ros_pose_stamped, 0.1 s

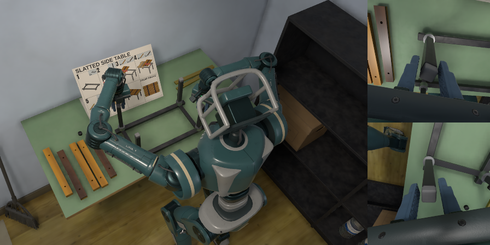R 342 -120 213, 0 0 -100, 90 44 0, 32. L 543 214 212, 0 1 -100, -15 -99 -1, 32. Base. Camera -361 558 1416, 45 -37 -81, -55 -83 7
right_pose: {position: {x: 0.3417, y: -0.1198, z: 0.2131}, orientation: {x: 0.527, y: 0.850, z: 0.001, w: 0.000}}
right_gripper: {position: 0.0316}
left_pose: {position: {x: 0.5432, y: 0.2140, z: 0.2119}, orientation: {x: -0.997, y: 0.075, z: 0.001, w: 0.003}}
left_gripper: {position: 0.0316}
base: {forward: 0.0000, left: 0.0000, turn_left: 0.000}

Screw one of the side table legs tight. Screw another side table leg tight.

right_pose: {position: {x: 0.3419, y: -0.1192, z: 0.2130}, orientation: {x: 0.289, y: 0.957, z: 0.002, w: 0.000}}
left_pose: {position: {x: 0.5428, y: 0.2141, z: 0.2118}, orientation: {x: -0.982, y: -0.187, z: 0.002, w: 0.002}}
